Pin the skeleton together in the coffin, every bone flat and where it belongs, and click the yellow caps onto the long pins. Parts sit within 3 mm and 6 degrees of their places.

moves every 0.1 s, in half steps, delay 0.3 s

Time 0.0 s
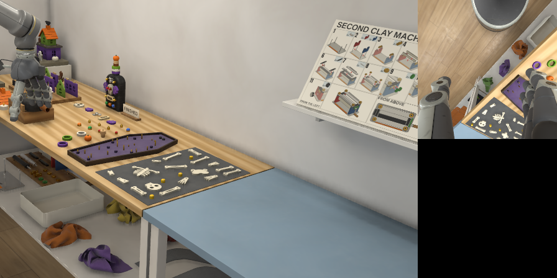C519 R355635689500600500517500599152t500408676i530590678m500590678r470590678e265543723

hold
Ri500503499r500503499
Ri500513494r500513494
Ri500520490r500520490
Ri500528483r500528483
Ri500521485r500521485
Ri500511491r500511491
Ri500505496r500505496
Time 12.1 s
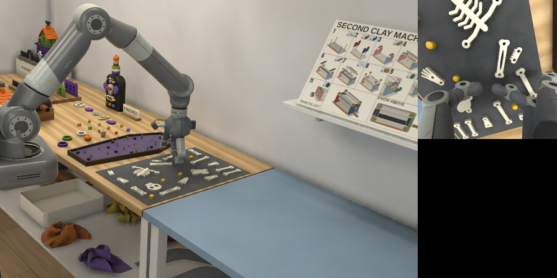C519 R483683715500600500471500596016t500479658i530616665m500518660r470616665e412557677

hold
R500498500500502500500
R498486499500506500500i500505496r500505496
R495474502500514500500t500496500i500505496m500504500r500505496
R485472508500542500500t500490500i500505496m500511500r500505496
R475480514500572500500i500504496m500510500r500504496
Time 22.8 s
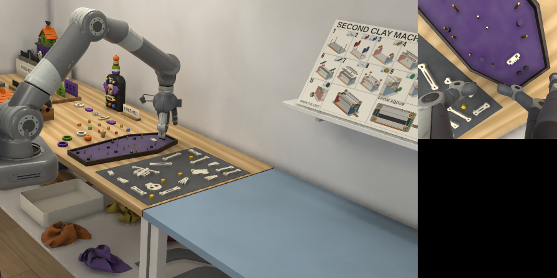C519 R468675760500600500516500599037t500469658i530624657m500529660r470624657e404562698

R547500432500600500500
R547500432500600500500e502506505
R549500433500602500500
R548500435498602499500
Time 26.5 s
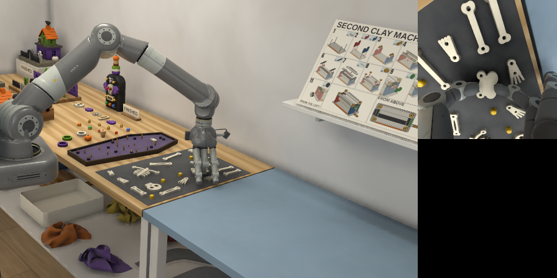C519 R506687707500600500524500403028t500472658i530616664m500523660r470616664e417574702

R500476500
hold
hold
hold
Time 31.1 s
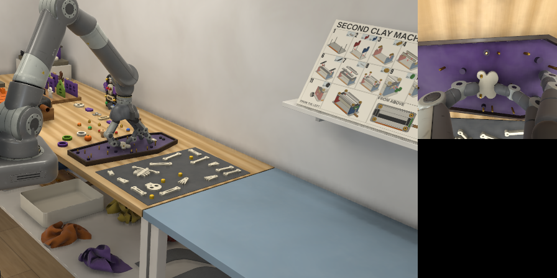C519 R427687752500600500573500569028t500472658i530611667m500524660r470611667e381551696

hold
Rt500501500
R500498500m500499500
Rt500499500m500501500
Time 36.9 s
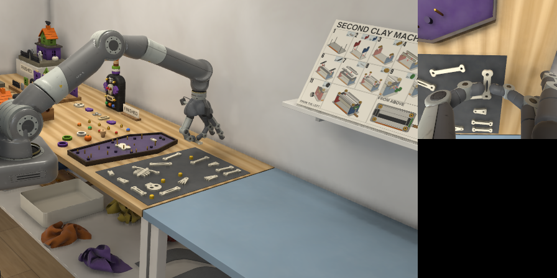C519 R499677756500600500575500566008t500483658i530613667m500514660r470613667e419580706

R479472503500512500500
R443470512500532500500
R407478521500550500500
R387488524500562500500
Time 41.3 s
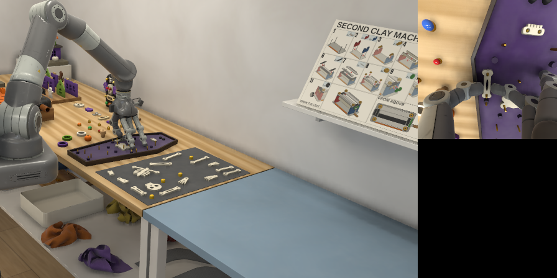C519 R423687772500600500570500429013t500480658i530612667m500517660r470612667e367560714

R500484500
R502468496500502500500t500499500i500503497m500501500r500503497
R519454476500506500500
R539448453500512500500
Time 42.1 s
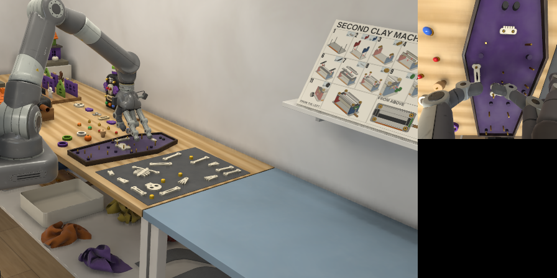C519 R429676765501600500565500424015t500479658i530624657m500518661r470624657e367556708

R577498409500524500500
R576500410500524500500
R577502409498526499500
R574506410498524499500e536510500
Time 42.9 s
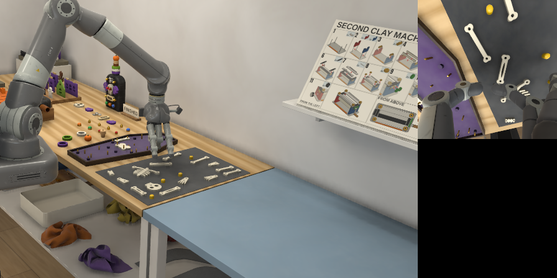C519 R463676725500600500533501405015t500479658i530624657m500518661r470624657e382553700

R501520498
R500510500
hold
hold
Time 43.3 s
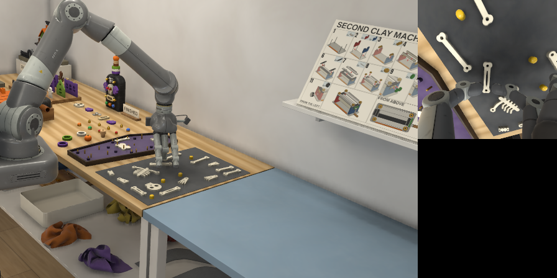C519 R468682718499600500527500404016t500479658i530624657m500518661r470624657e389557702

R499510502
R500520500
R500526500
R500524500
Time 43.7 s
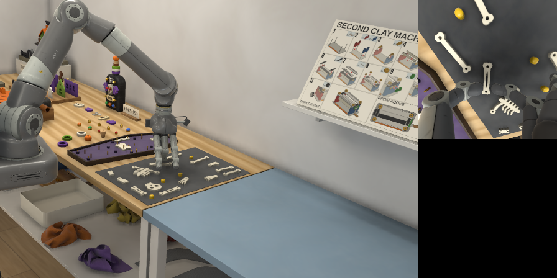C519 R468684718500600500527500404016t500479658i530624657m500518661r470624657e390558703

R500518500
R500512500
hold
hold
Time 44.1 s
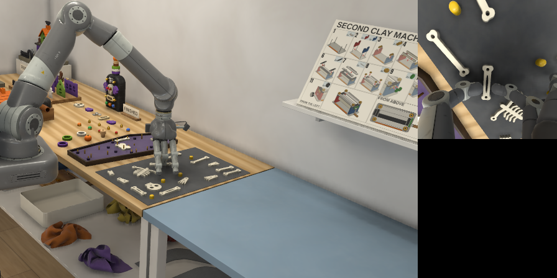C519 R468689718500600500527500404016t500479658i530624657m500518661r470624657e391559705

Rt500505500m500495500
R500500500500502500500
Rt500505500m500494500
Rt500504500m500494500
Rt500500499m500498498
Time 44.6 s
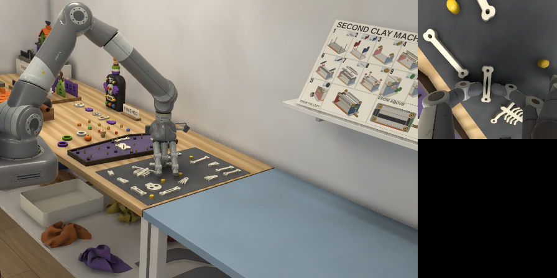C519 R468690718500600500527500404012t500481658i530624657m500516661r470624657e392560705

Rt500501498i500496504m500496497r500496504
R500500500i500494505m500497497r500494505
R500492500t500503498i500493506m500496498r500493506
R500480500i500493506m500496499r500493506
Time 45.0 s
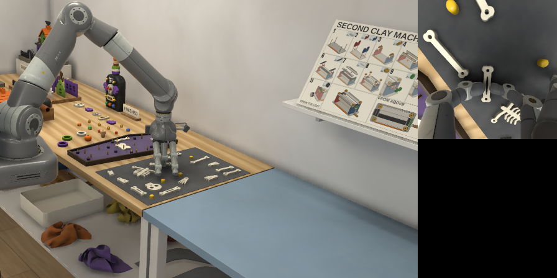C519 R468690718500600500526500403007t500483659i530624657m500514661r470624657e392560705

R500466500t500503499i500492506r500492506
R501454498i500496503r500496503
R501452498
R500460500i500499501r500499501
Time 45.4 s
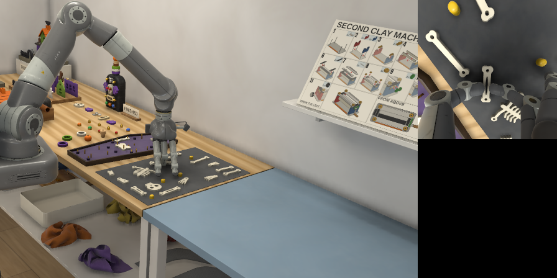C519 R468688718500600500526500403007t500482658i530618663m500513660r470618663e391559705

R499478502
R500494500
Ri500501499r500501499
R501500498
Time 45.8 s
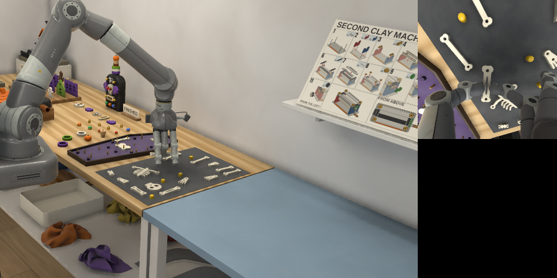C519 R468678718500600500526500403007t500483658i530613666m500513661r470613666e387555701

hold
Ri500499500r500499500
R496492500500498500500
R488480501i500497501r500497501
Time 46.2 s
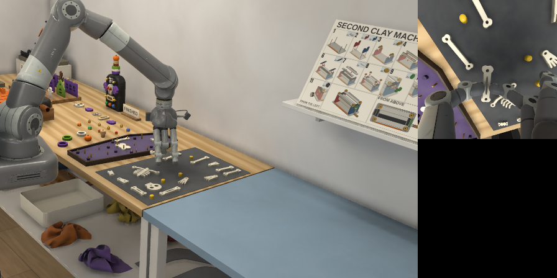C519 R468677718500600500526500403007t500483658i530613667m500513661r470613667e387555700

R464474505500494500500
R428474509500488500500
R402480514500482500500
R388490514500480500500
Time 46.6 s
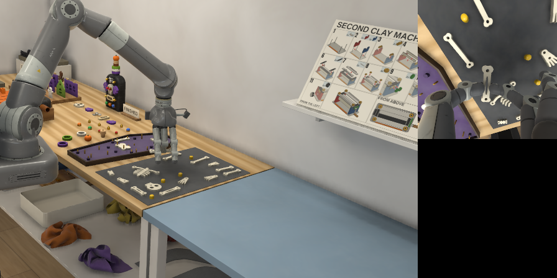C519 R467675718500600500527500404007t500483658i530611667m500513661r470611667e386554699

R384498514500478500500
R381500514499478502500
R381502514499480502500
R384506514499480502500
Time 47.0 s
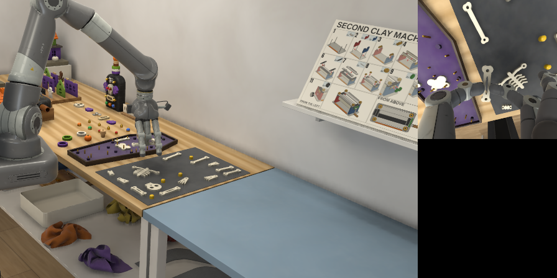C519 R444671721501600500540500409007t500483658i530610667m500513661r470610667e370543684

R398520512499482502500
R420540509499486502500
R447546507499490502500
R477540502
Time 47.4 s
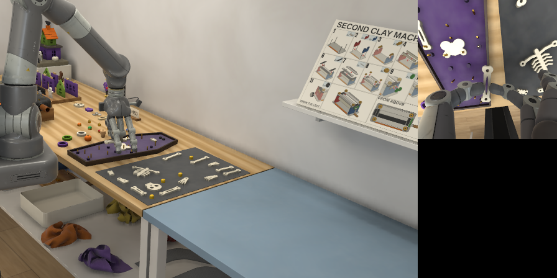C519 R421672724501600500553500415007t500483658i530610667m500513661r470610667e365540672

R496526500
R503514499
hold
R500500500
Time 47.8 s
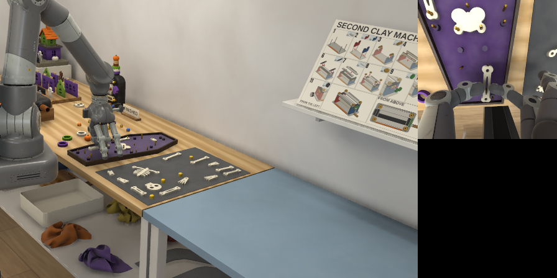C519 R409681725500600499560499420007t500483658i530610667m500513661r470610667e363540676

hold
R500500500
hold
hold
R500500500
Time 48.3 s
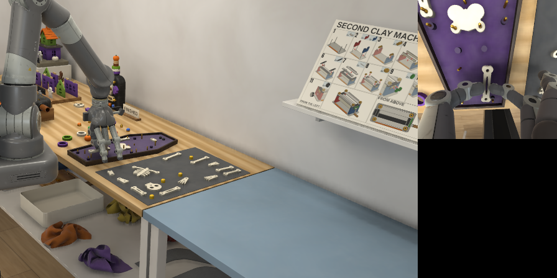C519 R409683726500600500559500420007t500483658i530610667m500513661r470610667e364541677

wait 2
R500502500
R500506500
R500508500
R500508500
R500510500
R500512500
R500514500
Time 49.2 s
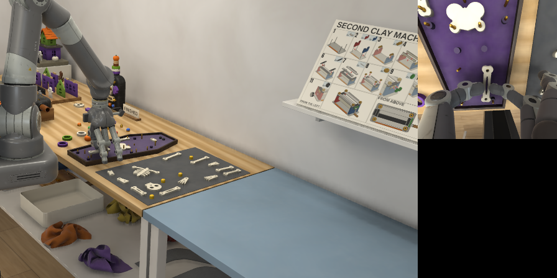C519 R409684726500600500559500420007t500483658i530610667m500513661r470610667e364541678

R500512500
R500508500
hold
hold
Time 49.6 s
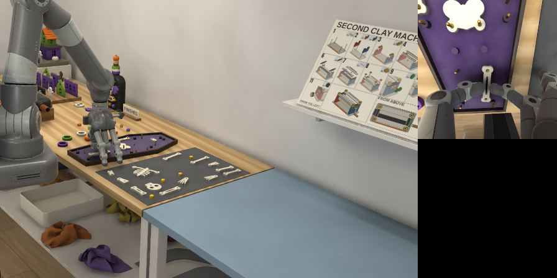C519 R409687726500600500559500419007t500483658i530610667m500513661r470610667e364542681

hold
Rt500501499m500498499
Rt500500499m500499500
R500498500t500498500m500502500
Rt500497500m500503500
R500498500t500496500i500502499m500506500r500502499
Rt500498500i500508495m500504500r500508495
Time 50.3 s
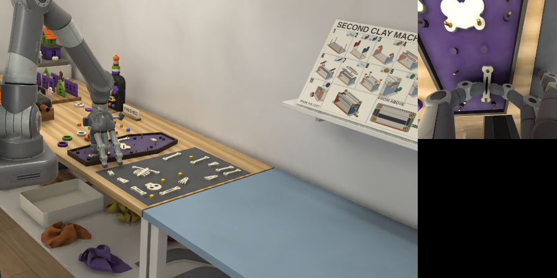C519 R409687726500600500559500420007t500482658i530610667m500513661r470610667e364542682

Ri500509494r500509494
Ri500509493m500500499r500509493
R501498498i500507494m500500499r500507494
R501486498i500506496r500506496
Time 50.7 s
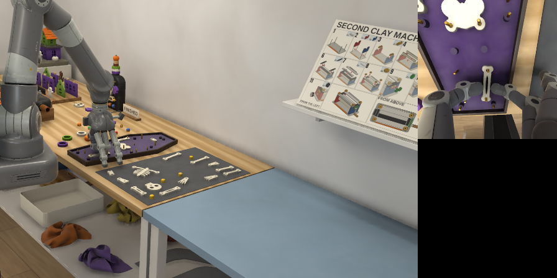C519 R409687726500600500559500420015t500479658i530613666m500518661r470613666e364542681

R504470497t500498500m500503500
R523452489500496500500i500502499r500502499
R547444477500490500500m500502500
R576460464500484500500
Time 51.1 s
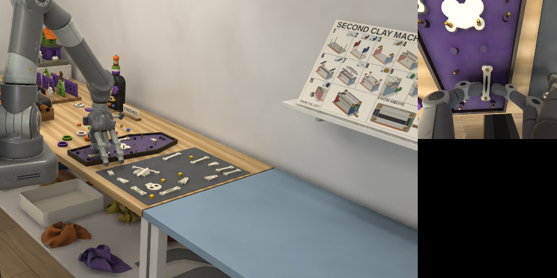C519 R409685725500600500559500420016t500479658i530624658m500518660r470624658e364541678

R596482456500480500500
R605496452498480499500e522510540
R605500450498480499500e530514548
R605500450500480500500e540518545
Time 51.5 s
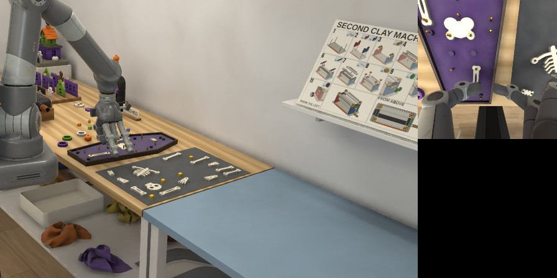C519 R419676721500600501565500424020t500477658i530625657m500520660r470625657e366539671

R606500448500480500500
R605500450499478497500
R605500452499478497500
R605500452500478500500
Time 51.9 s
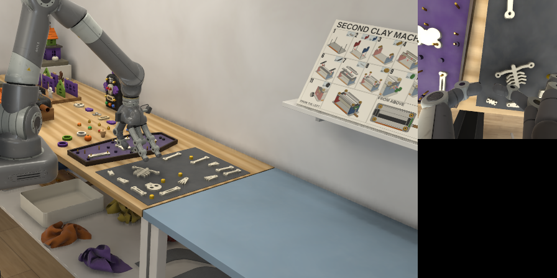C519 R445675708499600500577501437020t500477658i530625657m500520660r470625657e376544682

R605502450500480500500
R604502449501480498500
R600504452501480498500
R588516457499482497500
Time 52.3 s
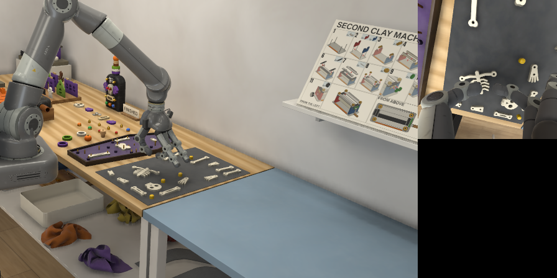C519 R466675699499600500586501449020t500477658i530625657m500521660r470625657e387548687

R570528468499486497500
R538530483501492498500
R513528493
R501518498
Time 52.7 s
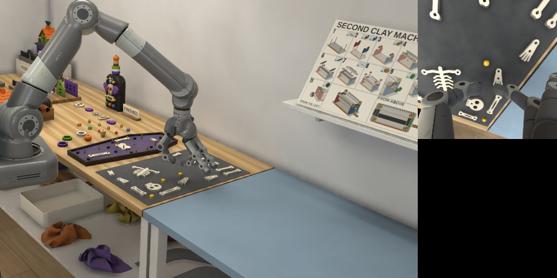C519 R488677688499600500593501462020t500477658i530625657m500521660r470625657e404556688

R499508502
R499502502
hold
hold
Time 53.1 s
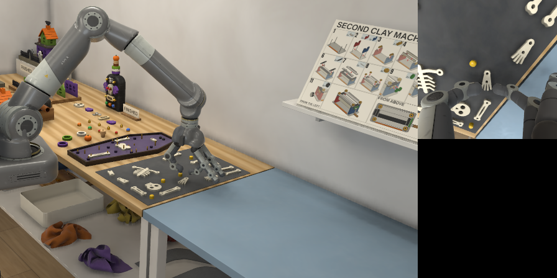C519 R493683685499600500594501466020t500477658i530625657m500521660r470625657e411560689

hold
R500510500
R500520500
R500526500
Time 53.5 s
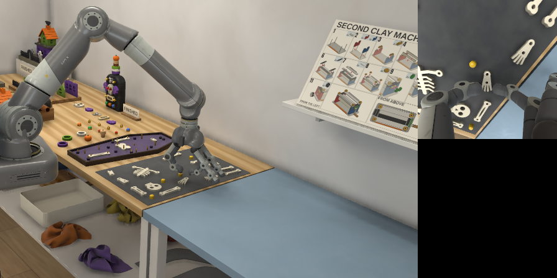C519 R493683685500600500594500466020t500477658i530625657m500521660r470625657e410560689

R500526500
R500520500
R500512500
hold
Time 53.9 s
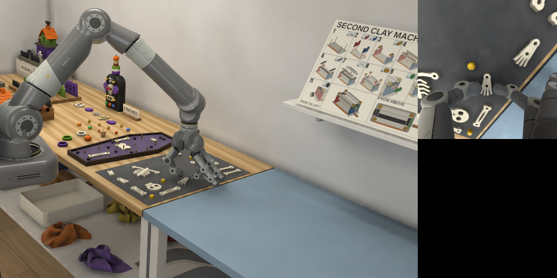C519 R493688686499600500594500466020t500477658i530625657m500521660r470625657e413562690

hold
Rt500505500m500496500
Rt500506500m500495500
Rm500495500
Rt500504500m500495500
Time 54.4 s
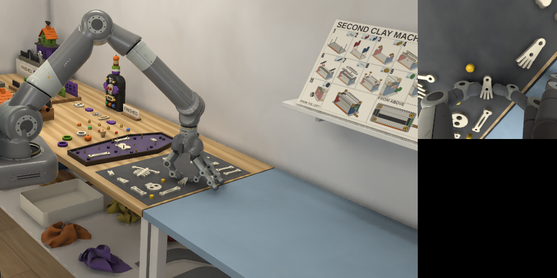C519 R493690686500600500594500466020t500477658i530625657m500521660r470625657e413563690

Rt500500499i500499500m500497499r500499500
Rt500500498i500497503m500497498r500497503
R500500500i500495504r500495504
R500492500t500503498i500497502m500496498r500497503
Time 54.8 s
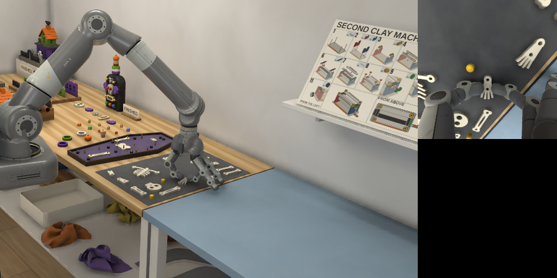C519 R493690686500600500594500466012t500481659i530624657m500517661r470624657e413563690

R501480498t500503499i500497502r500497502
R501466498i500495504r500496503
R500454500i500493505r500496503
R499452502r500495503
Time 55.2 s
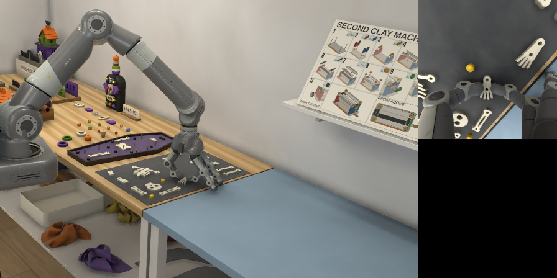C519 R493689686500600500594500466013t500480658i530618662m500517660r470619662e412562690

R499460502
R500478500r500496502
hold
hold
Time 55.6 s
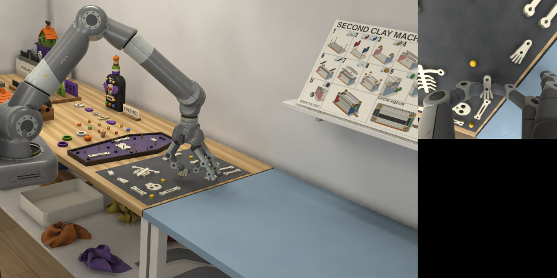C519 R493679686500600500594500466013t500481658i530612667m500517660r470613666e408558687

hold
R496486504
R487474513500502500500e477488506
R463472538500506500500
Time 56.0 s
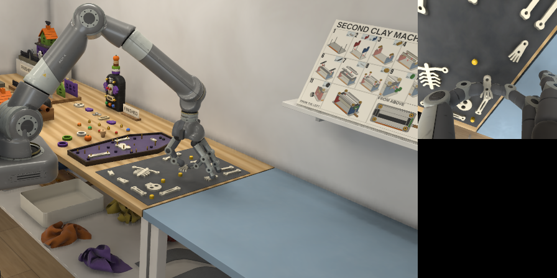C519 R493677686500600500594500466013t500481658i530611667m500517660r470610668e408558687

R440478562500510500500
R425486574500512500500
R420494581500512500500
R420500585499512502500
